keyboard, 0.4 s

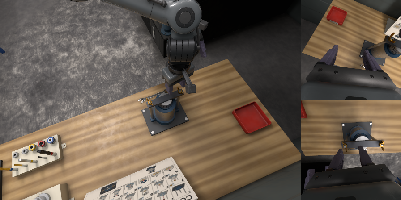R 58 543 304, 0 100 0, -87 0 -49, 48. L 156 577 458, 35 77 -54, -84 0 -55, 77. Base. Camera 821, -6 90 42, 100 7 0

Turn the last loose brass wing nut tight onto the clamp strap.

R> a83 f4 s26 q47
